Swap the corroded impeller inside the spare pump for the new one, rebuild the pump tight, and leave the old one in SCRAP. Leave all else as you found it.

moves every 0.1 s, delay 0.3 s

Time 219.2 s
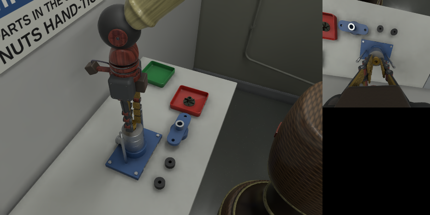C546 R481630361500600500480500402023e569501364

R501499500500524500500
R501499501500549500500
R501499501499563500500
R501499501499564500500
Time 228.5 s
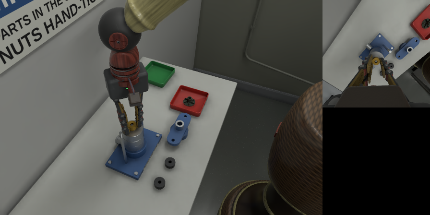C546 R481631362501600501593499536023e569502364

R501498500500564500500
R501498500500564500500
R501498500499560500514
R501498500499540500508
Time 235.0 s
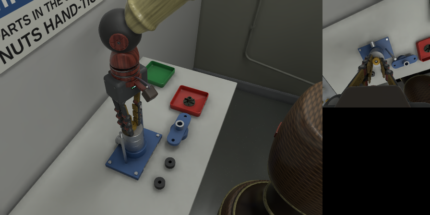C546 R481631361500600501576499565023e569502364

R502498500499564500500
R502498500500564500500
R502498500500564500500
R502498500500564500500
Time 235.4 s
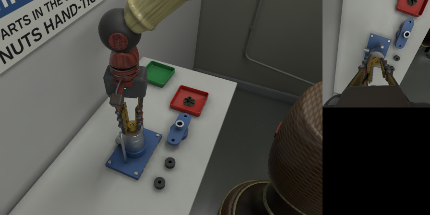C546 R481631361500600500600500492023e569502364

R502498500499560500514
R502498500499539500508
R502498500500516500500
R502498500500503500500
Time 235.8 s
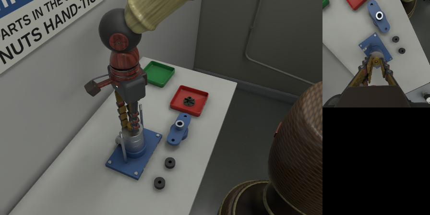C546 R481632361500600500546500411023e569502364

hold
hold
hold
hold
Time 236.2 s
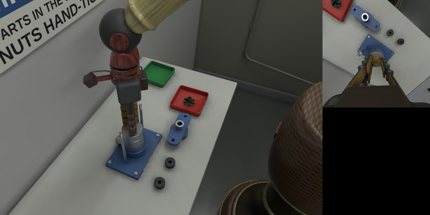C546 R481632361500600500523500403028e569502364

R501498500500475500500
R502498500500450500500
R502498501501437500500
R502498501501436501500
R502498500500435501500
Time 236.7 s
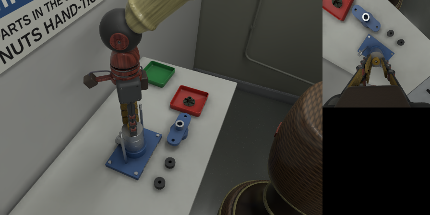C546 R481632361500600500525500403031e569502364

R502498500500436500500
R502498501501436500500
R501498501501436500500
R501498500500436500500
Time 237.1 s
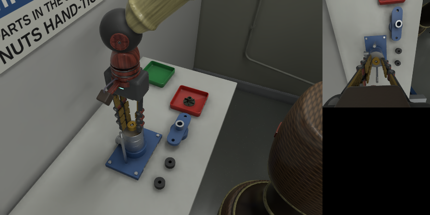C546 R481632361500600500595500468031e569502364

R501498500500436500500
R501498501500436501500
R501498501501436501500
R502498501501436501500
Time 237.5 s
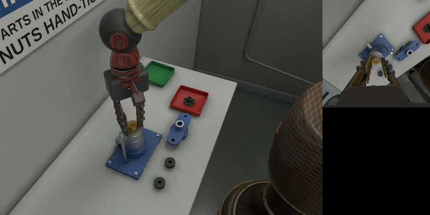C546 R481632361500600500584500554031e568502364

R502498500501436500500
R501498500500436500500
R501499500500436500500
R501499501501436501500
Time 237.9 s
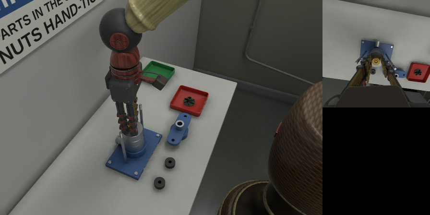C546 R481631362500600500510500599031e569502364

R501498500501436501500
R501497500501436501500
R501498500500436500500
R502498500500436500500
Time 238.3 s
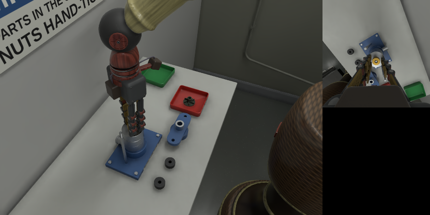C546 R481632362500600500429500570031e568502364

R501498500501436500500
R502498500501436501500
R502498500500436501500
R502498500500436500500
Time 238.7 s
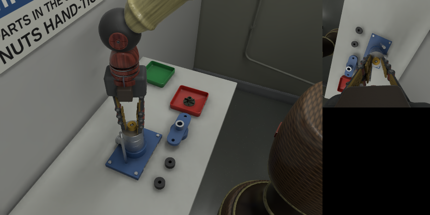C546 R481632362500600500401500488031e568502364

R501498500500440500488
R501498500500460501500
R502498500
hold
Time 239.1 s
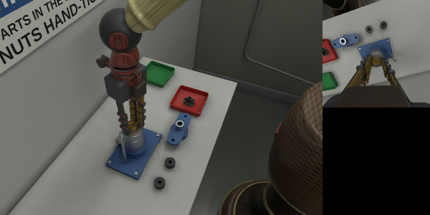C546 R481631361500600500448500415031e568502364

R502498500500500500500
hold
R502498500500504500500
R502498501500525500500
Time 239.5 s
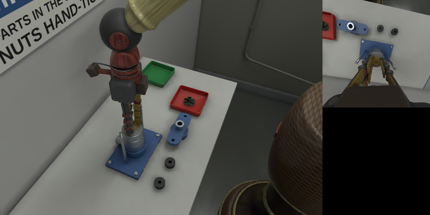C546 R481632361500600499481499402024e569502364

R502498501500548499500
R502498501500561499500
R502498501499564499500
R502498501499564500500
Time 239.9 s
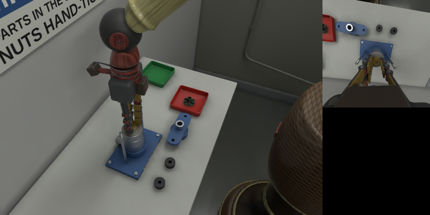C546 R481632361500600500469500405023e569502364

R502498501500564500500
R502498500500564500500
R502498500499564500500
R502498500499564500500
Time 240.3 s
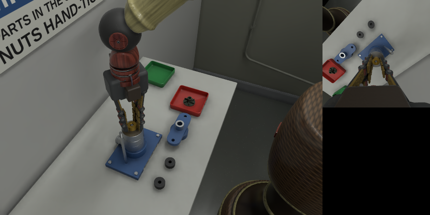C546 R481632361500600500407500463023e569502364

R502498500499565500500
R502498500499565499500
R502498500499564499500
R502498500499564500500
